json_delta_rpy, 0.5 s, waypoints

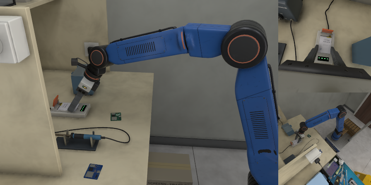R 1056 -288 40, 54 -4 -84, -1 -100 4, 55. Camera 705 577 588, 7 -87 -48, -100 -8 1

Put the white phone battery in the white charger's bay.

{"arm": {"position": {"x": 0.5, "y": 0.3, "z": -0.4}, "rotation": {"roll": 0.1, "pitch": 0.0, "yaw": 0.0}, "grip": 0.51}}
